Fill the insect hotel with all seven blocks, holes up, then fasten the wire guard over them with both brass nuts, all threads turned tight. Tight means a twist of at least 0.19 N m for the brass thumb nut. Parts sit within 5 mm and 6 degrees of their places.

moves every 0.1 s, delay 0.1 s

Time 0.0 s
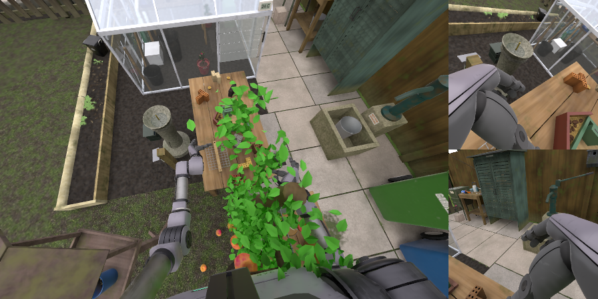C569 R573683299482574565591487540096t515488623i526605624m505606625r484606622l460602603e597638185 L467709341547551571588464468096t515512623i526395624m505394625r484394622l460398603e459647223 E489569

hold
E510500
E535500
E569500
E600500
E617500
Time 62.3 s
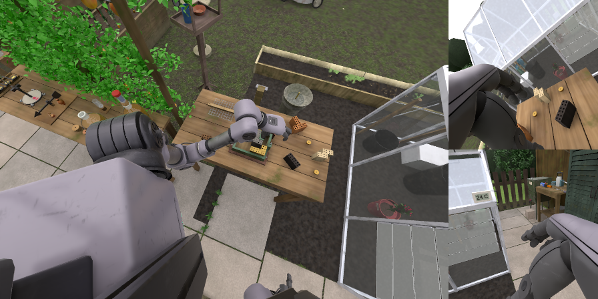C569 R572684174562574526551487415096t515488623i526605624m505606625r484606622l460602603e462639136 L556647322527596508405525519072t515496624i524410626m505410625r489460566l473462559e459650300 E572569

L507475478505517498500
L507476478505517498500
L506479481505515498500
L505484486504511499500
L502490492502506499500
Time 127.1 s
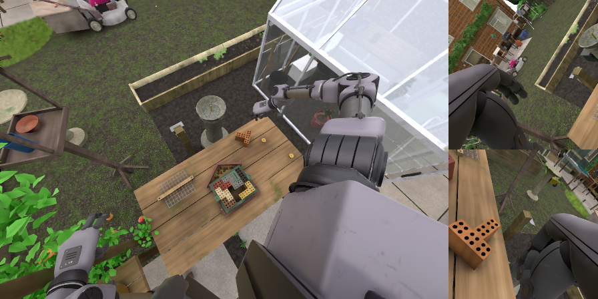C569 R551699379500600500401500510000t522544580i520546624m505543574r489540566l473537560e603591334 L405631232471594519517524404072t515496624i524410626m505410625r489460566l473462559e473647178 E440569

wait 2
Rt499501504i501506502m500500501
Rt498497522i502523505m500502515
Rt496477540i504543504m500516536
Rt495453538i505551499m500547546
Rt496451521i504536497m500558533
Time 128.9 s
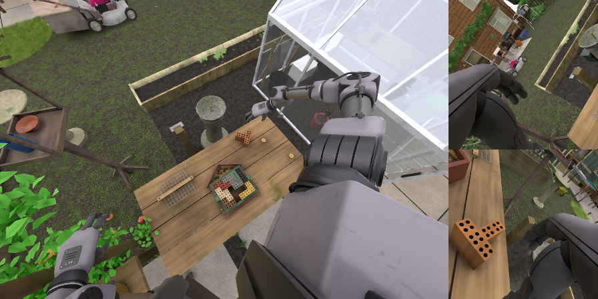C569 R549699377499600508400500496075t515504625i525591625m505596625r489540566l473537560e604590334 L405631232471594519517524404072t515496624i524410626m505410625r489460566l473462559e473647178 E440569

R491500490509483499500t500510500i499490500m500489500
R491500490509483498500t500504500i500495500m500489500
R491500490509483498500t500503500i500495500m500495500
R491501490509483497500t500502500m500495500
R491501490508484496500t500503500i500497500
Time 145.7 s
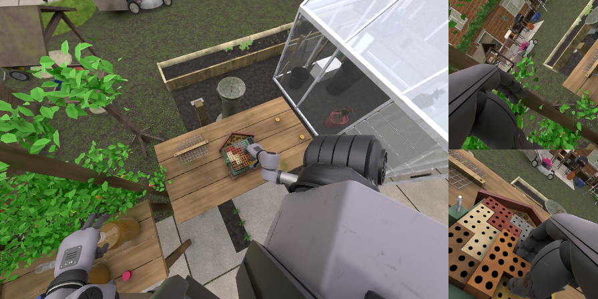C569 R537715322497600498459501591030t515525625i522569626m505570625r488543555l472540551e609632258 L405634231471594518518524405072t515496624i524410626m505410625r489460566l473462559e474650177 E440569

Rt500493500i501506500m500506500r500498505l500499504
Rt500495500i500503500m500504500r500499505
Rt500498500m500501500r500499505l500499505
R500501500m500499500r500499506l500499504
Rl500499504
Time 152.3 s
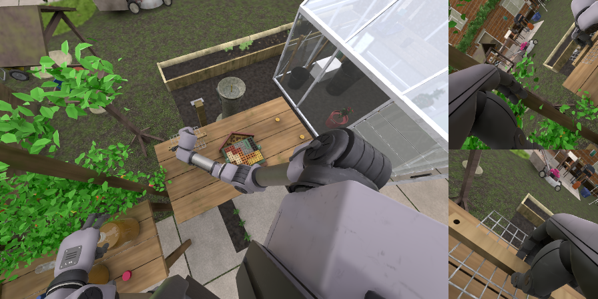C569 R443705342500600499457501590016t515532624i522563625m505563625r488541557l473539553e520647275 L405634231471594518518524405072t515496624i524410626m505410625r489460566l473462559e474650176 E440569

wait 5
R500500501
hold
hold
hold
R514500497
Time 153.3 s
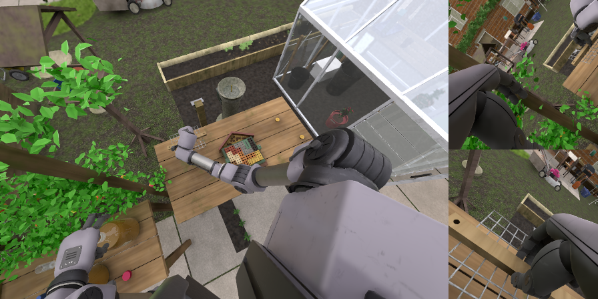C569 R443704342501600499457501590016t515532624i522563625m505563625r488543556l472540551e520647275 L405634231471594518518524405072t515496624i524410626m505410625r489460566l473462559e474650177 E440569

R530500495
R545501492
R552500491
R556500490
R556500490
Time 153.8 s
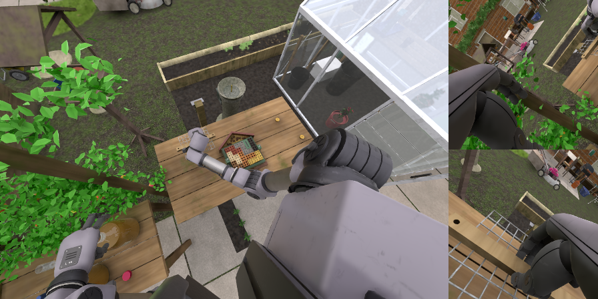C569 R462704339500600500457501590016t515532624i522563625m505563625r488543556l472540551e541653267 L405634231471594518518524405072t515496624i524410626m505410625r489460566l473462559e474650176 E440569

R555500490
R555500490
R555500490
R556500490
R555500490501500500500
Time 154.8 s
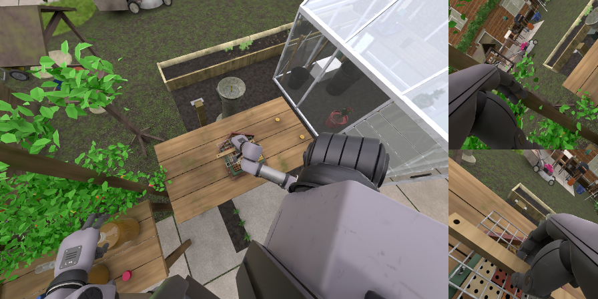C569 R521704328500600500457500590016t515532624i522563625m505563625r488543556l472540551e600639261 L405634231471594518518524405072t515496624i524410626m505410625r489460566l473462559e474650176 E440569

R521500496
hold
R499500500
hold
hold
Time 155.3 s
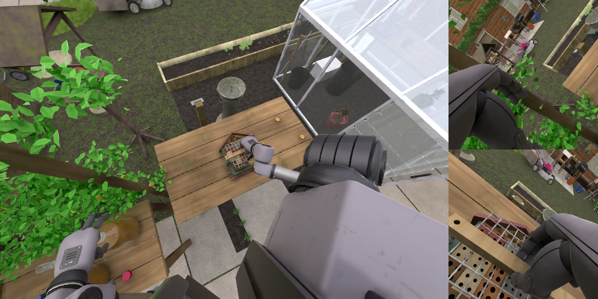C569 R529704327500600500457500590016t515532624i522563625m505563625r488543556l472541551e606635262 L405634231471594518518524405072t515496624i524410626m505410625r489460566l473462559e474650177 E440569

hold
R500502500
R501504500500500501500
R501505500
R501505500500499501500
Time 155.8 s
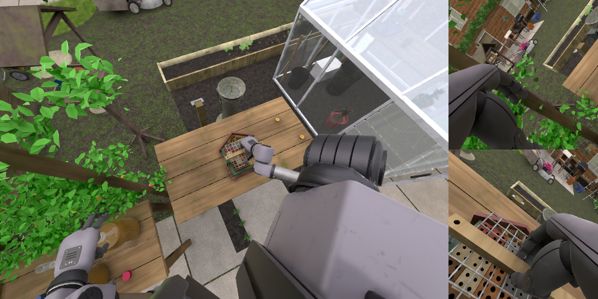C569 R529705327500600500457499590016t515532624i522563625m505563625r488543556l472541551e606635262 L405634231471594518518524405072t515496624i524410626m505410625r489460566l473462559e474650177 E440569

R501506500
R501507500
R500506500
R500505500
R500502500
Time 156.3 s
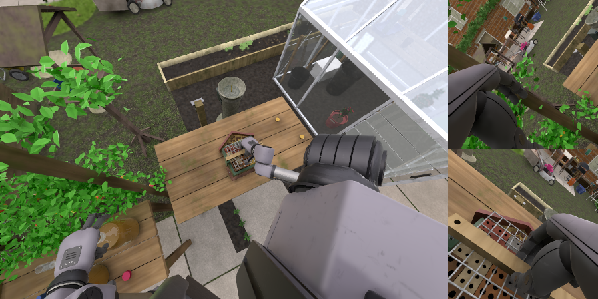C569 R529708327499600500456499590016t515532624i522563625m505563625r488543556l472541551e606636262 L405634231471594518518524405072t515496624i524410626m505410625r489460566l473462559e474650177 E440569

hold
hold
R500504500
R500508500
R500510500
R500511500
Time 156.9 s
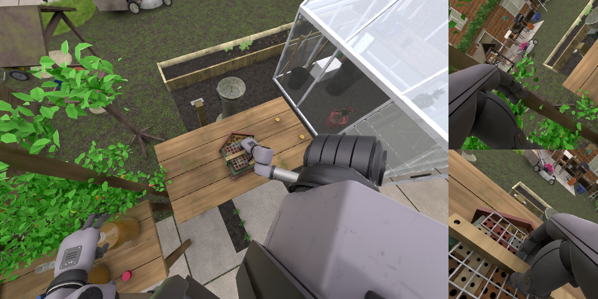C569 R529711327499600500456499590016t515532624i522563625m505563625r488543556l472541551e604637261 L405634231471594518518524405072t515496624i524410626m505410625r489460566l473462559e474650177 E440569

R500509500
R500506500
R500503500
hold
hold
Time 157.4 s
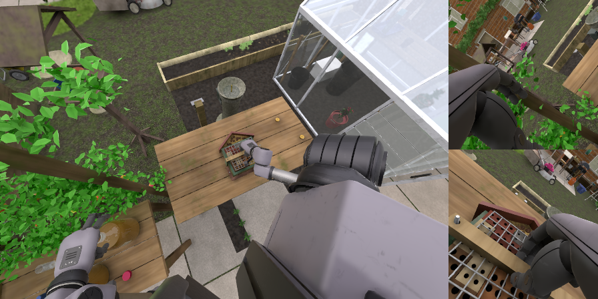C569 R529715327499600500456499590016t515532624i522563625m505563625r488543556l472541551e603637261 L405634231471594518518524405072t515496624i524410626m505410625r489460566l473462559e474650177 E440569

Rt502520493i499489496m500490495
Rt501507498i500496499m500496499
Rt500499500i500501500m500501500
hold
Ri500501500m500501500
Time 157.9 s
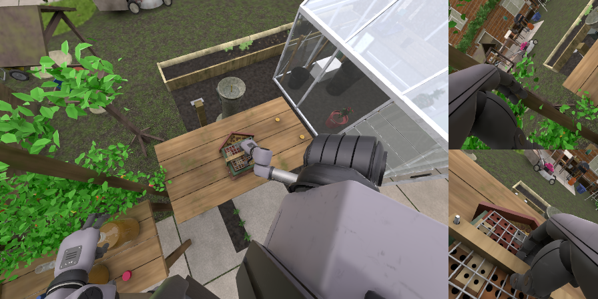C569 R529714327499600500456499590020t515530624i522565625m505565625r488543556l472541551e603637261 L405634231471594518518524405072t515496624i524410626m505410625r489460566l473462559e474650177 E440569

Rt500500499i500501500m500501500
Rt500498500i500503500m500503500
Rt500494500i501505500m500506500r500499503l500499502
Ri500504500m500504500r500499505l501498505
Rt500497500i500502500r500499505l501498506
Rr500499505l500498505
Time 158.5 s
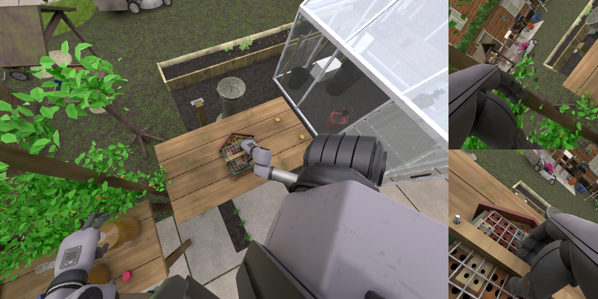C569 R529714327499600500456499590031t515524624i523570626m505570625r488542560l473538556e603637261 L405634231471594518518524405072t515496624i524410626m505410625r489460566l473462559e474650177 E440569

Rr500499505l500499503
Rr500499504l500500502
hold
Rl500500501
R500499500
R500490500
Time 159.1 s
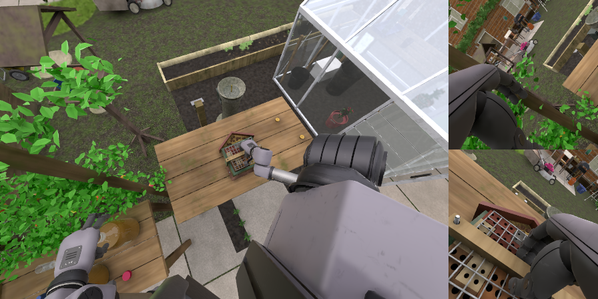C569 R529714327499600500456499590031t515524624i523570626m505570625r489540566l473538559e603637261 L405634231471594518518524405072t515496624i524410626m505410625r489460566l473462559e474650177 E440569

R500479500
R500472500499500499500
R500473500
R499482500500500499500
hold
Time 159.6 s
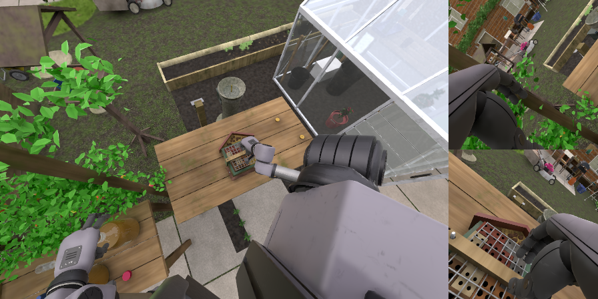C569 R529703327500600500456500590031t515524624i523570626m505570625r489540566l473538559e607635263 L405634231471594518518524405072t515496624i524410626m505410625r489460566l473462559e474650176 E440569

hold
hold
B499499499
B494494489
R501500500 B484485473
B472476455
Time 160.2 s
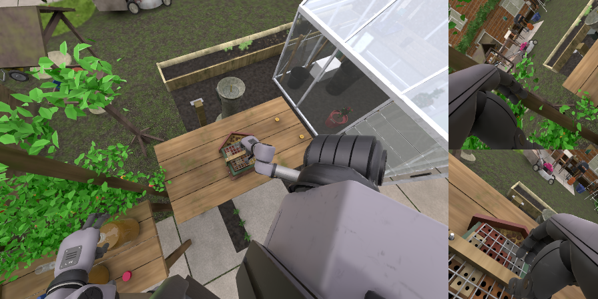C569 R532703327500600500458500591031t515524624i523570626m505570625r489540566l473538559e612635261 L407634233471594519516524404072t515496624i524410626m505410625r489460566l473462559e476650179 E440569

B465470444
B462468440
B465470444
B474478458
B486488476
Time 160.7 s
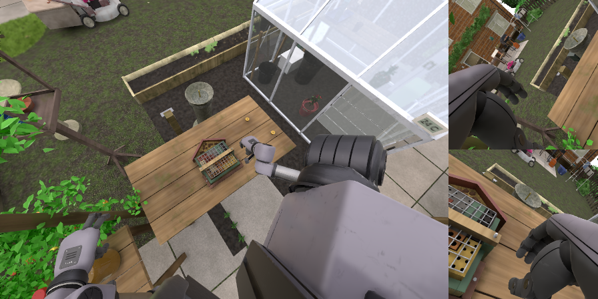C568 R539702330500600500461500592031t515524624i523570626m505570625r489540566l473538559e614634261 L409634241472594520513524404072t515496624i524410626m505410625r489460566l473462559e475649184 E440569

hold
hold
hold
hold
hold
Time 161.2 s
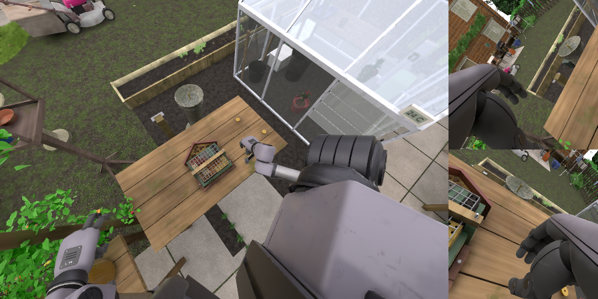C569 R529702330500600500456500590031t515524624i523570626m505570625r489540566l473538559e608634266 L405634234471594518518524405072t515496624i524410626m505410625r489460566l473462559e474650180 E440569

hold
R508501509504503500500t500498500i500502500m500502500
R518502520508506501500t500494500i501505500m500505500
R526504528511508501500t500494500i501506500m500506500
R530505533512510502500i500504500m500504500
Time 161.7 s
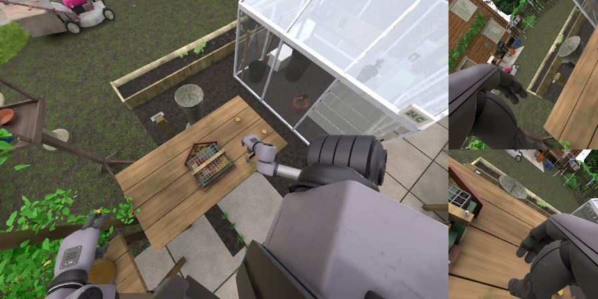C569 R535703336500600507461493592037t515521624i523573626m505573625r489540566l473538559e612630271 L406634234471594518518524405072t515496624i524410626m505410625r489460566l473462559e474650180 E440569

R532505536513511502500
R533505537511511502500
R533507538506512503500
R532508539500511503500
R533510540493511502500
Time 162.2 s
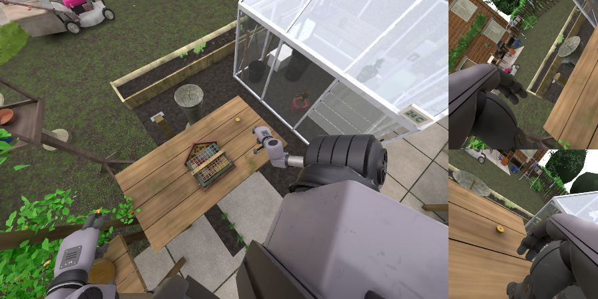C569 R551706356499597524481477595043t515518624i523576626m505576625r489540566l473538559e618622288 L405634234471594518518524405072t515496624i524410626m505410625r489460566l473462559e474650180 E440569

R533511540488511501500
R531513539487511501500
R528517535488510500500
R520524525491508499500
R513531517494505499500
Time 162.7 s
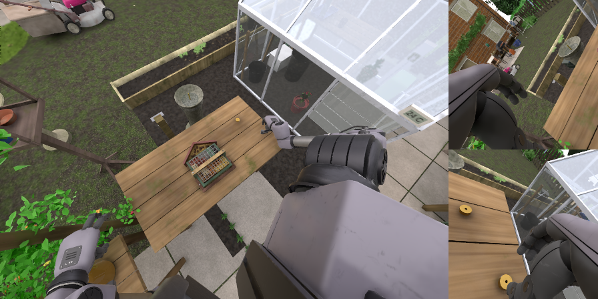C569 R568714375500600504500496600043t515518624i523576626m505576625r489540566l473538559e615618304 L406634234471594518518524405072t515496624i524410626m505410625r489460566l473462559e474650180 E440569

R506533507
R502530501
R500519499500501499500
hold
R500499501500500500500
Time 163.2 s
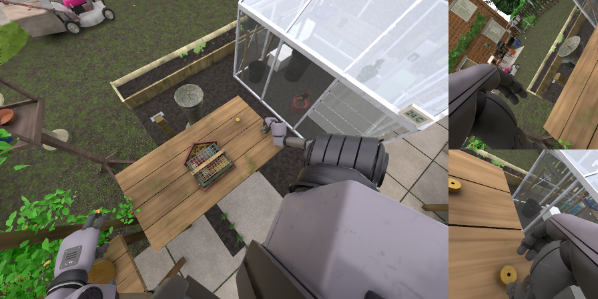C569 R570727378500600500503500600043t515518624i523576626m505576625r489540566l473538559e607628301 L405634234471594518518524405072t515496624i524410626m505410625r489460566l473462559e474650180 E440569

hold
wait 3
R500500499
hold
R499500499
hold
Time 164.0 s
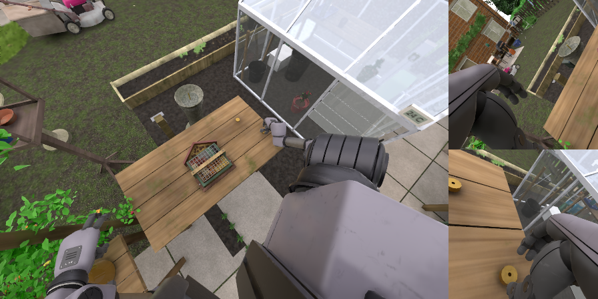C569 R570727378500600500503500600043t515518624i523576626m505576625r489540566l473538559e607628301 L405634234471594518518524405072t515496624i524410626m505410625r489460566l473462559e474650180 E440569

hold
hold
R501505500
R501511501
R500515500
R499515500
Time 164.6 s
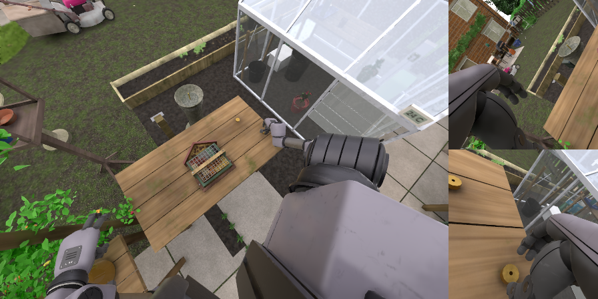C569 R570730378500600500503500600043t515518624i523576626m505576625r489540566l473538559e604631300 L405634234471594518518524405072t515496624i524410626m505410625r489460566l473462559e474650180 E440569

R500513500
R500510500
hold
hold
hold
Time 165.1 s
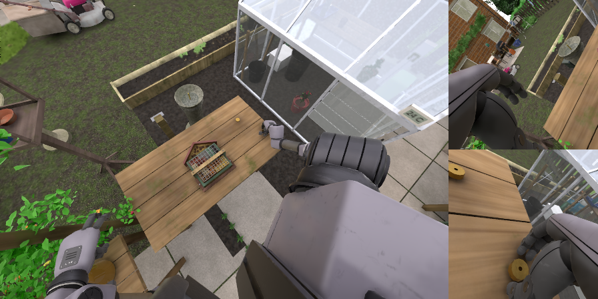C569 R570735378500600500503500600043t515518624i523576626m505576625r489540566l473538559e600634299 L405634234471594518518524405072t515496624i524410626m505410625r489460566l473462559e474650180 E440569

Rt500504500i500496500m500496500
Rt500505500i499495500m500495500
Rt500505500i499495500m500495500
Rt500504500i499494500m500495500
Rt500503500i499494500m500495500
Rt500503500i499494500m500495500
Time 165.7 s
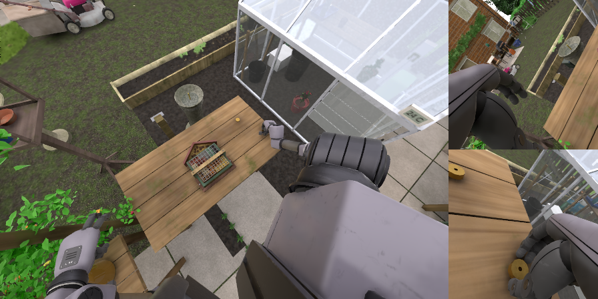C569 R570735378500600500503500600031t515524624i523570626m505570625r489540566l473538559e600634299 L405634234471594518518524405072t515496624i524410626m505410625r489460566l473462559e474650180 E440569

Rt500503500i499494500m500495500
Rt500499500i500499500m500495500
Rt500501500i500497499m500499500
R500501500t501507499i500496499m500498499l500500499
Rt501513497i499493498m500497498r500500497l500500497
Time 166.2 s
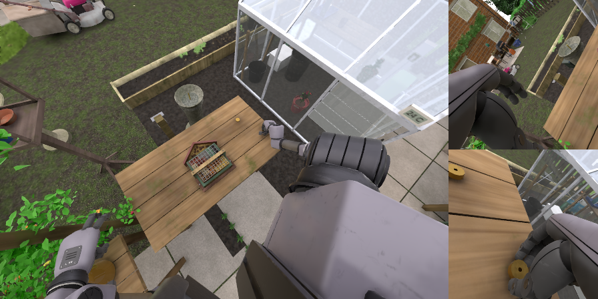C569 R570735378500600500503500600026t515523624i522565626m505564626r489540566l473538559e600634299 L405634234471594518518524405072t515496624i524410626m505410625r489460566l473462559e474650180 E440569

Ri500494498m500496498
R500496500i499493498m500495498r500500497l500500497
R500489500r500500497l500500498
R501478501l500500498
R501466500t501512497r500500497l500500498
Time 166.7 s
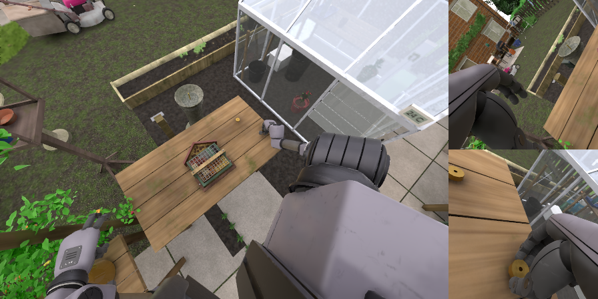C569 R570732378500600500503500600023t515526624i522564625m505564625r489540561l473538555e604631300 L405634234471594518518524405072t515496624i524410626m505410625r489460566l473462559e474650180 E440569

R500457500i499492498m500494498r500501497l500501498
R500452500t502514497l500501498
R500454500t502515497i499491498m500493498r500501498l500501498
R500461500r500501498l500501498
R499474499
